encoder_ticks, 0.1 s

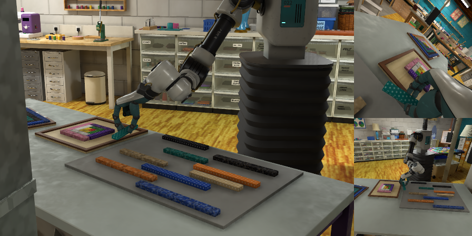R joints 17 32 77 -15 -107 97, 371 -581 900, -8 -13 -99, -39 -91 15, 18, tips 16 29 125, 24 62 126, 7 62 125, -10 42 57, -22 42 52. Torso joints 399. Base. Camera 1732 -411 1316, -96 0 -27, -1 100 0
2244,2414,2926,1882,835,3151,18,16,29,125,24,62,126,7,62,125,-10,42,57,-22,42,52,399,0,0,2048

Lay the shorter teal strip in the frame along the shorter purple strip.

2241,2469,2864,1936,831,3229,3,16,38,123,23,57,125,7,59,124,-11,43,57,-21,41,53,399,0,0,2048
